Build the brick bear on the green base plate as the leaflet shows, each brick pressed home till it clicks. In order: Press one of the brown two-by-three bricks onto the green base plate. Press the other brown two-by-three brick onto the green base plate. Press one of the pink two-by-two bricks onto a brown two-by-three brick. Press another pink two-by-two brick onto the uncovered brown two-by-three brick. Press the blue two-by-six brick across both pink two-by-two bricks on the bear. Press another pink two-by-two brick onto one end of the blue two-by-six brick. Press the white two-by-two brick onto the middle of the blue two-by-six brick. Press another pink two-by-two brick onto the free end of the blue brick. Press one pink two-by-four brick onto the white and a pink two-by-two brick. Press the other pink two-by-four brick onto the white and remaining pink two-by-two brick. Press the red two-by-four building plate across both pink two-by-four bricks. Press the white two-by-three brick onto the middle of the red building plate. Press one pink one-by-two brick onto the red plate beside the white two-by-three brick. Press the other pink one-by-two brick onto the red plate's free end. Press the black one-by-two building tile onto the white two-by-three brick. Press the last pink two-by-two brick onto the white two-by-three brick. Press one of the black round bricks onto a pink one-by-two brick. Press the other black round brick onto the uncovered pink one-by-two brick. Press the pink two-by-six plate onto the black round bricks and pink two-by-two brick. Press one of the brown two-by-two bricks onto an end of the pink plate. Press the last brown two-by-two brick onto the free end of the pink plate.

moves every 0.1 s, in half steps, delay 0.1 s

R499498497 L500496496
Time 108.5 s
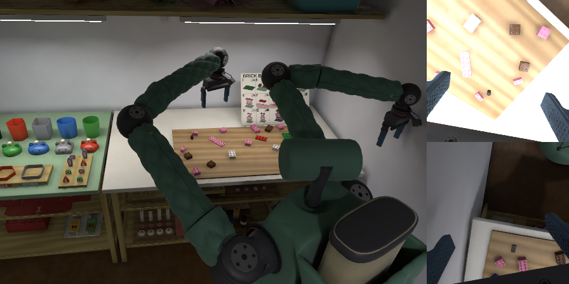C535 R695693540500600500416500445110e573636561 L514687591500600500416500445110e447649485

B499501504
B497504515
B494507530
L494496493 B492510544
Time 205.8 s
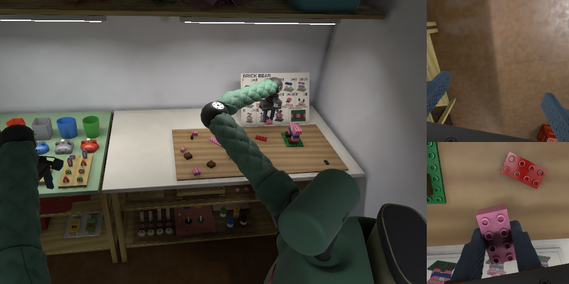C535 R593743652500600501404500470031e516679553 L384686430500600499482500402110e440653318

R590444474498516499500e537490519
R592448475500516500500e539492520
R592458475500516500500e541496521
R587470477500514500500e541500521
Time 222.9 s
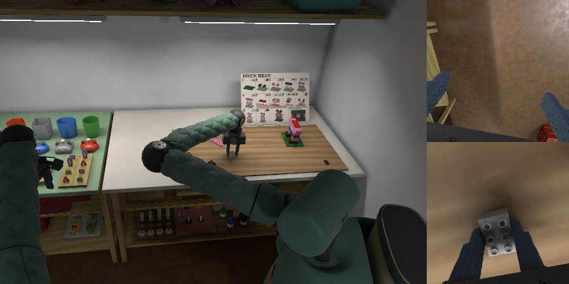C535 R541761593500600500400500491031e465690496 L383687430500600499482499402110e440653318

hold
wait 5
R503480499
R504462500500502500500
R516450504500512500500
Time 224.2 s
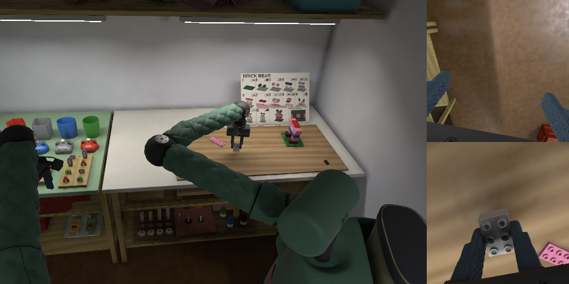C535 R546749596500600500400500507031e468685501 L383687430500600499482500402110e440653318

R567458531500538500500
R572462531502538501500
R571466533502536501500
R571466533500536500500
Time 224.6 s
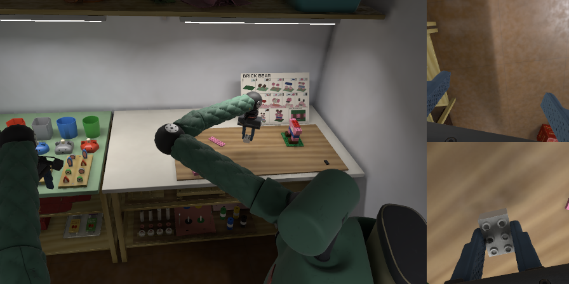C535 R561741604500600500406500534031e475681513 L383687430500600499482499402110e440653318

R573468534500536500500
R575470534500538500500
R573474534501536498500
R575474534501536498500
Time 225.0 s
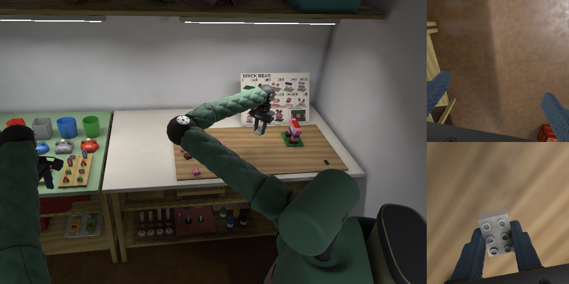C535 R576735611499600500419500558031e485680527 L383687430500600499482499402110e440653318

R575476534502536501500
R575476534502536501500
R576478535500538500500
R575480534500538500500e553502545
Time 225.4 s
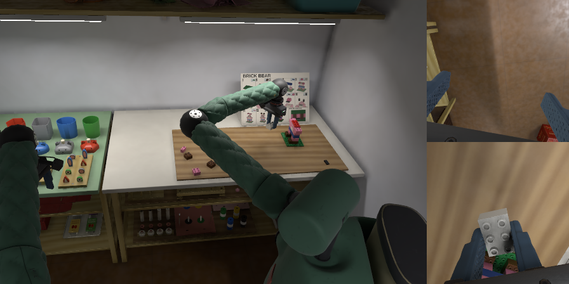C535 R592730619500600500438500578031e497680539 L383687430500600499482499402110e440653318

R576482535502538501500
R575486534502536501500
R576488535500536500500
R575492534501536498500
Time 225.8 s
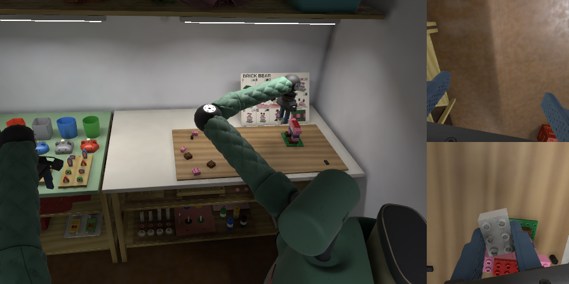C535 R608727627499600500462500592031e511680550 L383687430500600499482500402110e440654318

R571498533501534498500
R559508526502528501500
R541516516502522501500
R522520509
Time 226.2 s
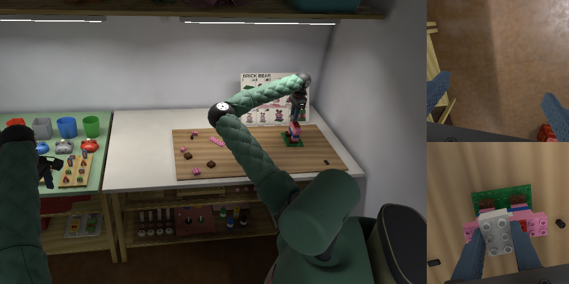C535 R622728635500600500485500599031e524682559 L384687430500600499482499402110e440654318

R508518501500504500500
R503510497
hold
hold
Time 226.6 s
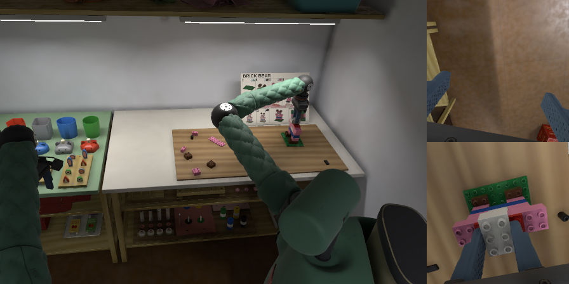C535 R625732636500600500491500600031e527684560 L383687430500600499482500402110e440654318

hold
R500498500
R502500501
R502500501
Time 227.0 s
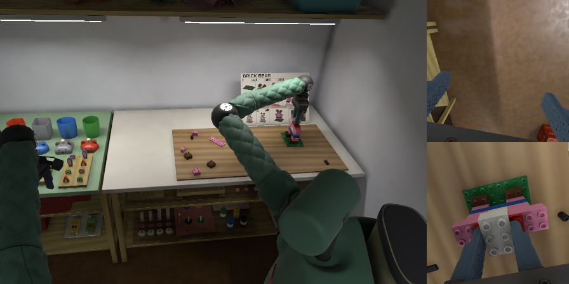C535 R625732636500600500491500600031e527684560 L383687430500600499482499402110e440654318

R501502498502500501500
R501504498
R501504496
hold
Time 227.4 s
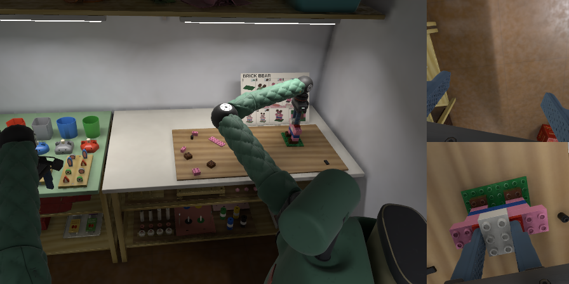C535 R625733637500600501491499600031e527684560 L383687430500600499482500402110e440654318

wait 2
R503504499
R501508498
R501512498
R501514498
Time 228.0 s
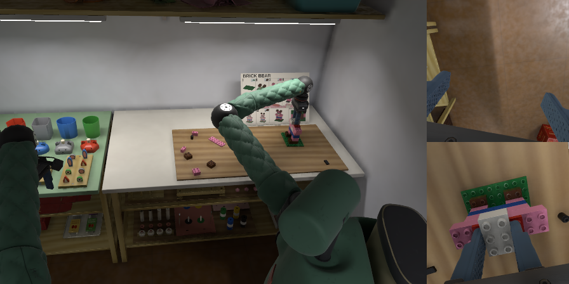C535 R625733636500600501491499600031e527684560 L383687430500600500482500402110e440654318

R501514498
R503516497
hold
hold
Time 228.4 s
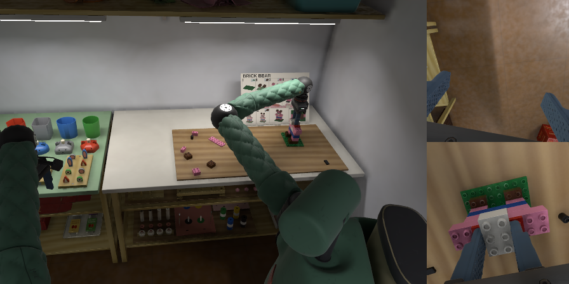C535 R625734636500600501491499600031e527685560 L383687430500600500482500402110e440654318

R501508498
R503500499499500502510
R503498499499500502509
hold
R500496496
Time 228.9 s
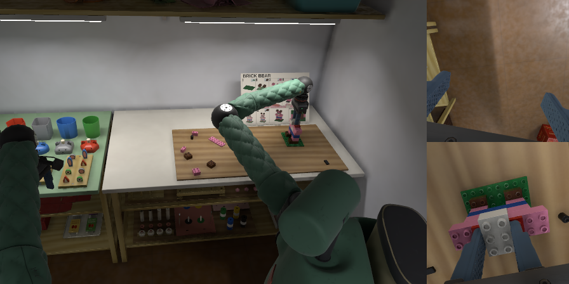C535 R625734637500600500491500600037e527685560 L383687430500600499482499402110e440654318

R500490496
R500478496e493492495
R497468497500500500510
R477460497500492500500
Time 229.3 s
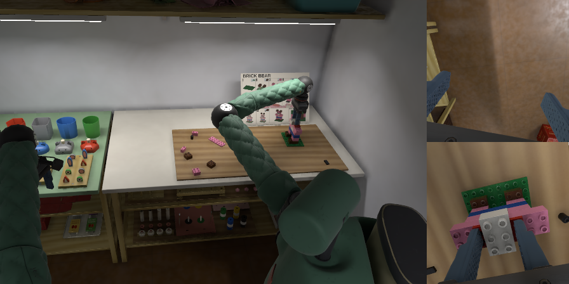C535 R625733637499600500491500600040e527683560 L383687430500600499482499402110e440654318

R455458499500484500500
R425466498500478500500
R406478497500474500500
R395486499500470500500
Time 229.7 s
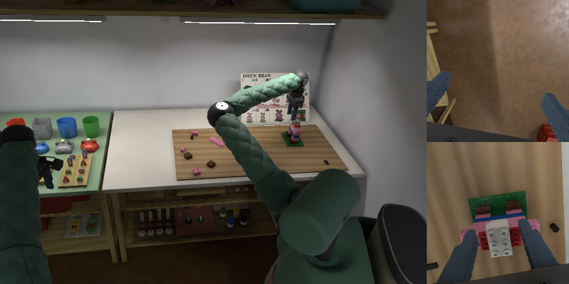C535 R615725636500600500481500598050e521681556 L383687430500600499482499402110e440654318

R397494499500470500500e433498453
R395500499500470500500
R396502497500472500500
R395504499500472500500
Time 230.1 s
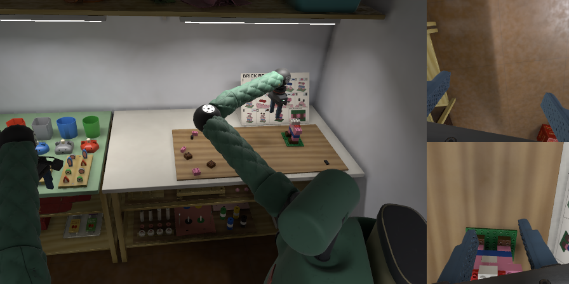C535 R593724636500600500460500592050e507679547 L383687430500600499482499402110e440654318

R395508499499472502500
R398510498499470502500e449508456
R399510498502470501500e450508454
R399512498502472501500e454514458
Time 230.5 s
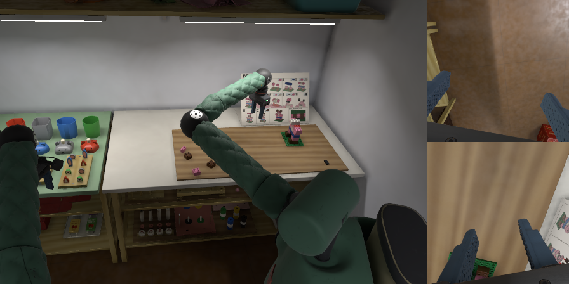C535 R569727636500600500441500581050e495680537 L383687430500600499482499402110e440653318

R398514498500472500500e455518456
R397516499500470500500
R397518499500470500500
R399518498499472502500
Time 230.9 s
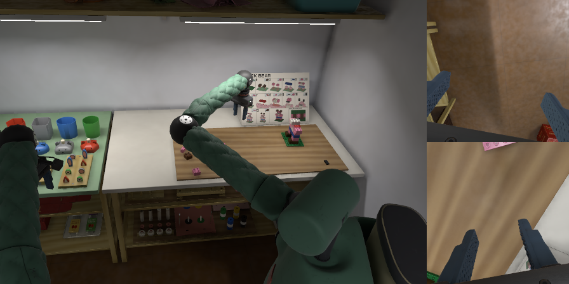C535 R547730636500600500425500566050e486682527 L383687430500600499482499402110e440653318

R398520498499472502500e469516464
R402524497502472501500
R399524498502470501500
R399530498500470500500
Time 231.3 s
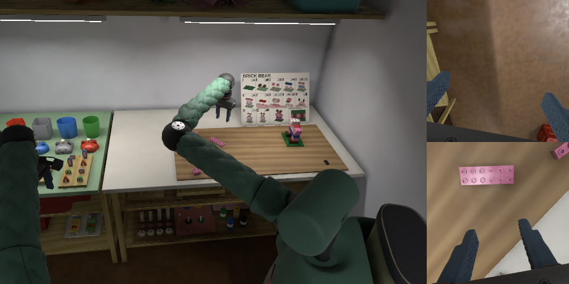C535 R525736636500600500413500549050e479684520 L383687430500600499482499402110e440653318

R401532499500470500500e480530479
R408536498500472500500e483528483
R417538497499474502500e487530484
R432540498501478503500e490536492
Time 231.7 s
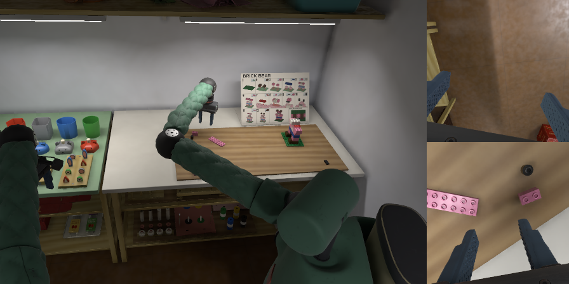C535 R503744636501600500404501528050e474689514 L383687430500600499482499402110e440653318

R451540498502482501500e492534493
R475532498500488500500
R492522499500494500500
hold
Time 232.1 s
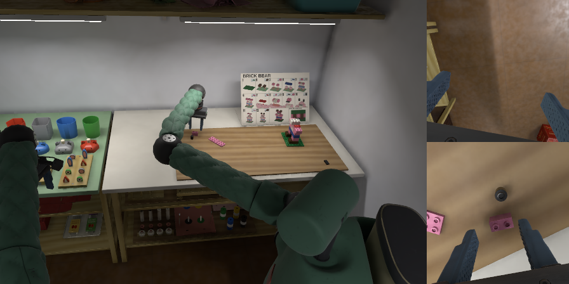C535 R492753636500600500401500515050e473694512 L383687430500600499482499402110e440653318

R501500496
hold
hold
R500512500
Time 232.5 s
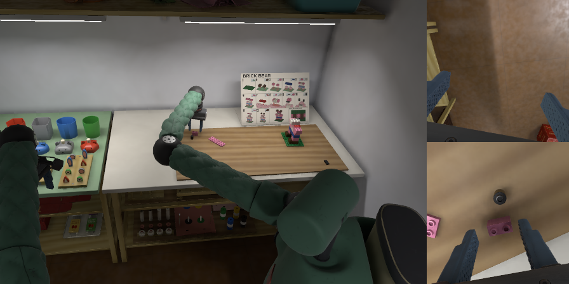C535 R492755636500600500401500514050e472695512 L383687430500600499482499402110e440653318

R499526502
R500532500
R501524498
R501510496
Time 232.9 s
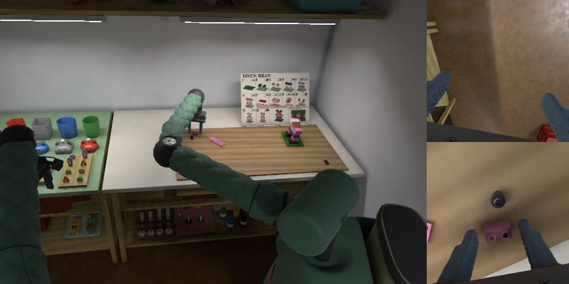C535 R491760637500600500401500514050e472698512 L383687430500600499482499402110e440653318

hold
hold
R501496498500500500460
R501496498500500500460
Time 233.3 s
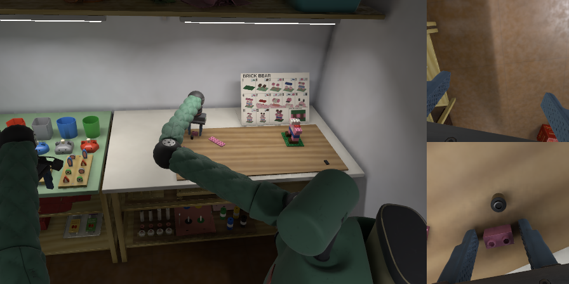C535 R491761636500600500401500514050e472699512 L383687430500600499482500402110e440653318

R503496499500500500460
R503496499500500500463
hold
hold
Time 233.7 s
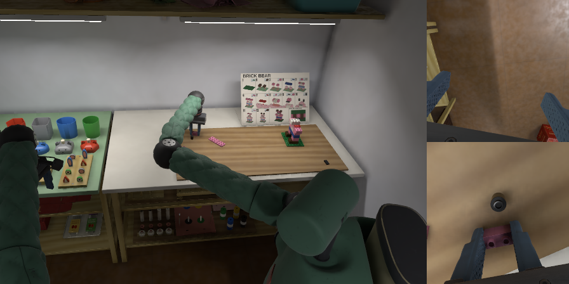C535 R491762637500600500401500514031e472699512 L383687430500600499482499402110e440653318

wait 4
R503480497
R510462497
R529442497502498501500e505476504
R553430496502496501500
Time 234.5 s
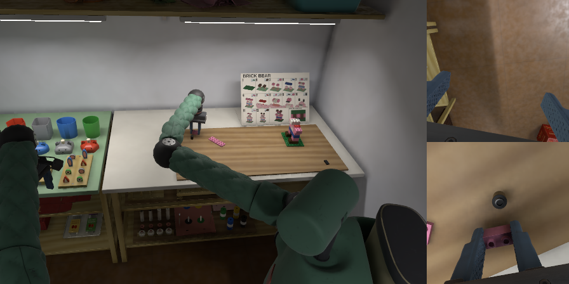C535 R492758636500600500401500514031e472697512 L383687430500600499482499402110e440653318

R576430494500496500500
R589436493498496499500
R597446494498494499500e518480525
R602452494500494500500e520476525
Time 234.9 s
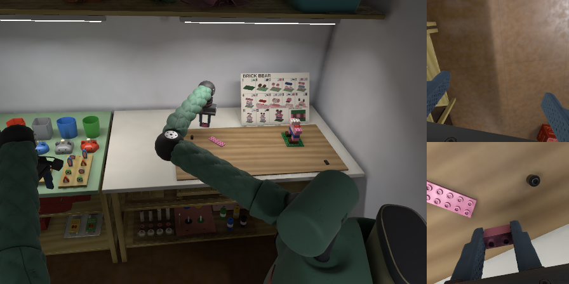C535 R507745636500600500401500511031e474690514 L384687430500600500482500402110e440653318

R603458492500496500500e520484525
R604460492500496500500e523488529
R604462494500494500500e526488532
R608466494500494500500e528490533
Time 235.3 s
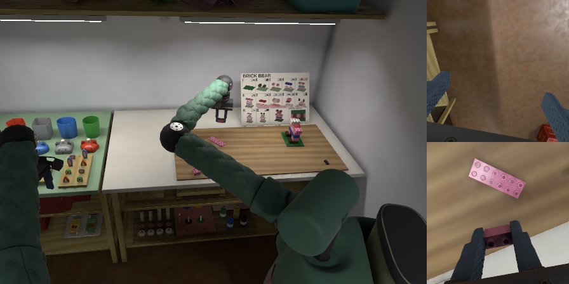C535 R528736635500600500400500507031e479683519 L383687430500600499482499402110e440653318

R604470492500494500500e528494533
R607470491501496498500e530492533
R609470492501496498500
R609474492500496500500
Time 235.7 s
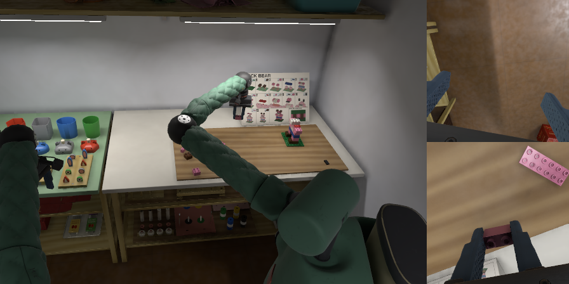C535 R551730634500600500400500503031e486679527 L383687430500600499482499402110e440653318

R609476492500494500500
R606478493500494500500e544492541
R609478492500496500500e546488540
R607480491500496500500
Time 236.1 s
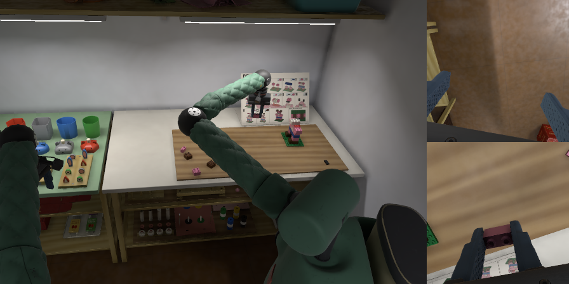C535 R574726633499600500400499499031e496675536 L383687430500600499482499402110e440653318

R607482491501494498500
R608484494501494498500
R608488494500496500500
R611490493500496500500e561496542
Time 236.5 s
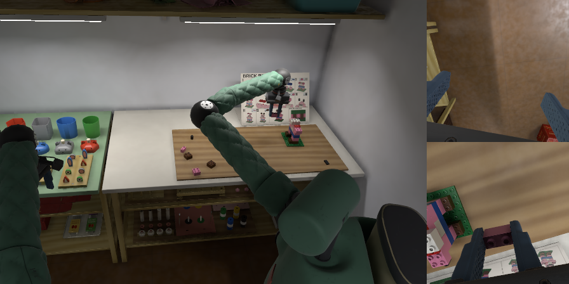C535 R597722632500600500400500495031e507672545 L383687430500600499482500402110e440654318

R604496492500496500500
R601500491501496498500
R580508494501496498500
R558516495500496500500
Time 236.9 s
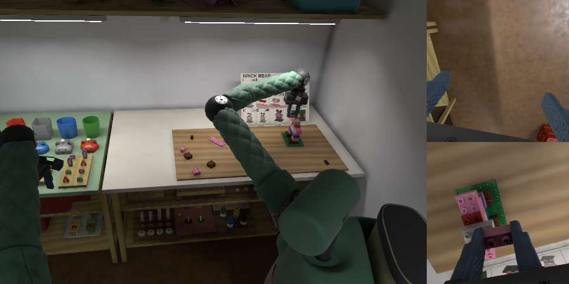C535 R619722631500600500400500492031e521671554 L384687430500600499482500402110e440654318

R532520496
R512520496
hold
R501502498
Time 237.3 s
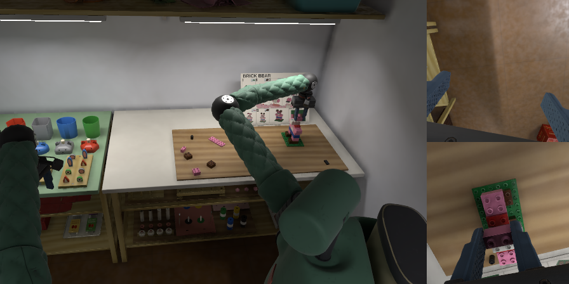C535 R627727630500600500400500490031e527673558 L383687430500600499482499402110e440654318

R501496498
hold
hold
R501504496
R501512496503500499500
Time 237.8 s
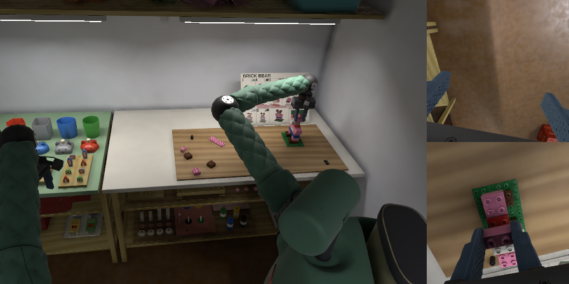C535 R627727630500600500400500491031e527673558 L383687430500600499482499402110e440654318

R503516497
R503518499
R503516499
R501512498
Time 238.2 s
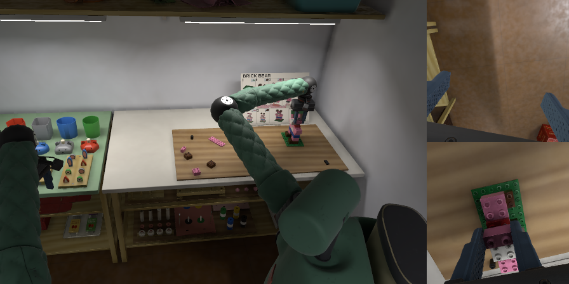C535 R628731630500600501400500490031e526674558 L383687430500600499482499402110e440654318

R501508496
R501506496
hold
hold
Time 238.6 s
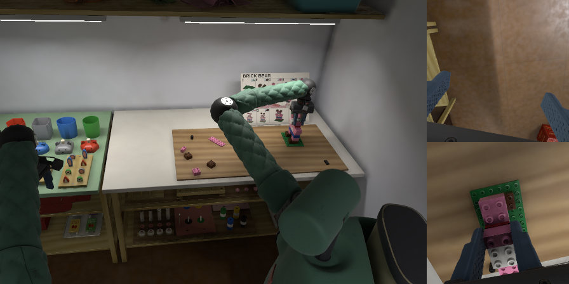C535 R627734630500600501400501491031e526675558 L383687430500600499482499402110e440654318

hold
R501504498
R501508498
R501508498
R503510499
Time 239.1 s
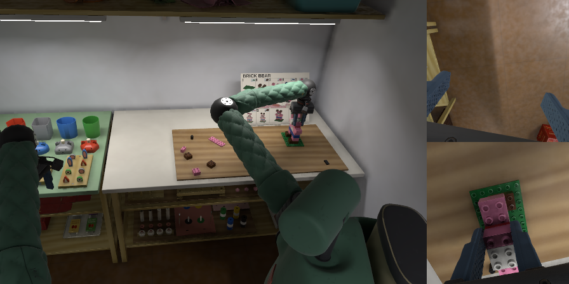C535 R627734630501600501400501491031e526676558 L383687430500600499482500402110e440654318

hold
hold
hold
R501504498
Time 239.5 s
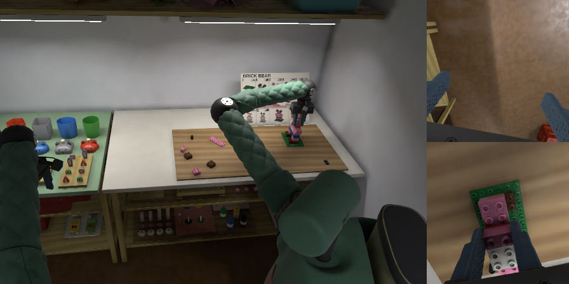C535 R627734630500600501400501491031e526676558 L383687430500600500482500402110e440654318

R501498498500500500510
R503498499500500500509
hold
R501496496
